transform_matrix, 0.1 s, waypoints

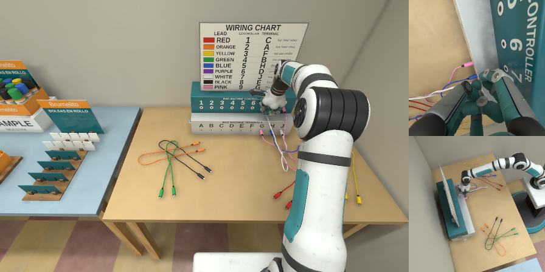R 738 -114 987, 19 1 -98, 35 -94 6, 18, tips 0 24 107, 17 -2 147, 13 13 147, 4 -8 127, 23 9 81. Base. Head 0 45. Camera 24 186 1557, 71 0 -71, 0 -100 0
matrix: 0.917 0.348 0.194 0.738 0.353 -0.936 0.011 -0.114 0.186 0.059 -0.981 0.987; gripper: 0.018; thumb: 0.000 0.024 0.107; index: 0.017 -0.002 0.147; middle: 0.013 0.013 0.147; ring: 0.004 -0.008 0.127; little: 0.023 0.009 0.081
base: 0.000 0.000 0.000
head: 0.001 0.785

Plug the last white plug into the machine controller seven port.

matrix: 0.917 0.348 0.194 0.744 0.353 -0.936 0.011 -0.114 0.186 0.059 -0.981 0.987; gripper: 0.025; thumb: 0.000 0.028 0.100; index: 0.015 0.003 0.146; middle: 0.015 0.007 0.145; ring: 0.010 -0.014 0.116; little: 0.020 0.007 0.094
head: -0.007 0.791
